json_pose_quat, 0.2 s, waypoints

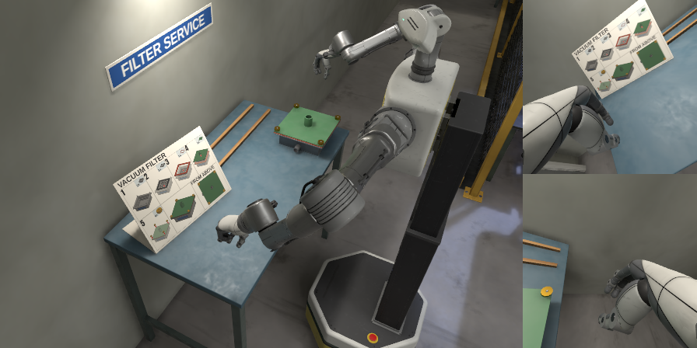R 538 -524 238, -1 0 -100, 84 -55 -1, 39, tips 14 23 134, 26 78 135, 6 79 135, -11 43 71. L 421 503 174, 0 0 -100, -100 0 0, 9, tips 16 -33 134, 16 -69 135, 7 -47 80, -11 -44 71. Base. Camera -51 1210 1250, 34 -65 -68, -88 -47 0
{"right": {"position": [0.538, -0.524, 0.238], "rotation": [0.002, -0.880, -0.476, 0.005], "gripper": 0.039, "thumb": [0.014, 0.023, 0.134], "index": [0.026, 0.078, 0.135], "middle": [0.006, 0.079, 0.135], "ring": [-0.011, 0.043, 0.071]}, "left": {"position": [0.421, 0.503, 0.174], "rotation": [0.002, 0.706, -0.709, 0.000], "gripper": 0.009, "thumb": [0.016, -0.033, 0.134], "index": [0.016, -0.069, 0.135], "middle": [0.007, -0.047, 0.080], "ring": [-0.011, -0.044, 0.071]}, "base": [0.000, 0.000, 0.000]}

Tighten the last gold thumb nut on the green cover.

{"right": {"position": [0.559, -0.539, 0.251], "rotation": [0.003, -0.856, -0.517, 0.002], "ring": [-0.011, 0.044, 0.071]}, "left": {"position": [0.422, 0.503, 0.174], "thumb": [0.015, -0.033, 0.134], "middle": [0.007, -0.048, 0.080]}, "base": [0.000, -0.001, 0.000]}
